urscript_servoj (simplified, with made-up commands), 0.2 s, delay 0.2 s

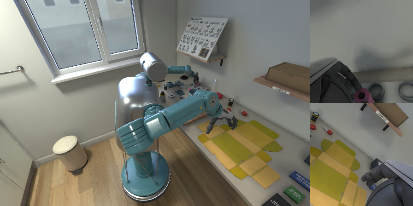R joints 59 132 -19 131 119 -56 23, 381 -385 1042, 0 0 -100, 100 0 0, 96, tips 15 -12 123, 21 106 124, 4 106 125. L joints 95 52 -86 60 60 -51 70, 726 472 797, 21 -21 -96, -71 -71 0, 12, tips 17 -27 106, 17 -66 108, 7 -44 69. Torso joints 155. Base. Camera 20 -790 1541, 15 81 -57, 97 -24 -9
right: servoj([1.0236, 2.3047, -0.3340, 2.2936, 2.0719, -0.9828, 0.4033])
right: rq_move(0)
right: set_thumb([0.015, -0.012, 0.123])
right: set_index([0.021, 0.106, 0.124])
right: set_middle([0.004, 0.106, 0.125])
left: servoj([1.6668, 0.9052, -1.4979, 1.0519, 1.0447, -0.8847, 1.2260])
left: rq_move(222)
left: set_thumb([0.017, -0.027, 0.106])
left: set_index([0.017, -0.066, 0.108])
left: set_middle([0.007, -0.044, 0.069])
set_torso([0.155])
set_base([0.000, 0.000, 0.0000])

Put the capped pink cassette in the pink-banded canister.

right: servoj([1.0251, 2.3047, -0.3367, 2.2948, 2.0710, -0.9819, 0.4030])
left: servoj([1.7131, 0.9176, -1.5424, 1.0756, 1.0625, -0.9017, 1.2453])
left: rq_move(255)
left: set_thumb([0.017, -0.034, 0.104])
left: set_index([0.018, -0.058, 0.105])
left: set_middle([0.007, -0.044, 0.065])
